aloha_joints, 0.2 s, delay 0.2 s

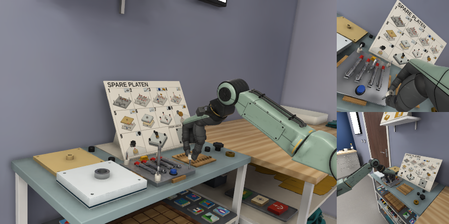R joints -5 -8 122 -9 -75 14, 521 21 71, 4 -1 -100, 98 -17 4, 3, tips 19 40 148, 21 70 150, 8 54 76, -13 52 67. Torso joints 706. Base. Camera -92 691 377, 73 -66 -19, -65 -75 9
[-0.079, -0.142, 2.126, -0.163, -1.314, 0.238, 0.03, 0.019, 0.040, 0.148, 0.021, 0.070, 0.150, 0.008, 0.054, 0.076, -0.013, 0.052, 0.067, 0.706, 0.000, 0.000, 0.000]

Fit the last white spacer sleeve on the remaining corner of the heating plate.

[-0.079, -0.161, 2.057, -0.168, -1.228, 0.253, 0.00, 0.023, 0.055, 0.144, 0.023, 0.055, 0.145, 0.008, 0.054, 0.076, -0.013, 0.052, 0.067, 0.706, 0.000, 0.000, 0.000]
